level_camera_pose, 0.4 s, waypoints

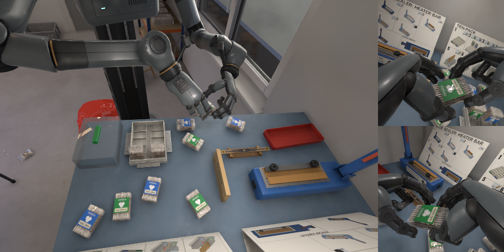R 67 425 418, 35 91 21, 54 -1 -84, 43, tips 17 17 124, 26 76 125, 6 76 125, -13 42 57. L 106 440 440, -71 54 -45, -54 0 84, 62, tips 17 -7 124, 27 -85 125, 6 -86 125, -13 -41 63. Camera 617, 6 78 62, 100 -8 0
R517606354535591521554499416043t500500500i500500500m500500500r500500500 L527610360429554455446500584062t500500500i500500500m500500500r500500500

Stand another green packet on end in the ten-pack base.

R516605354535591521554499416029t501516497i499491499m500491498r500499501 L533608364428555457448500586062t500499500r500501503
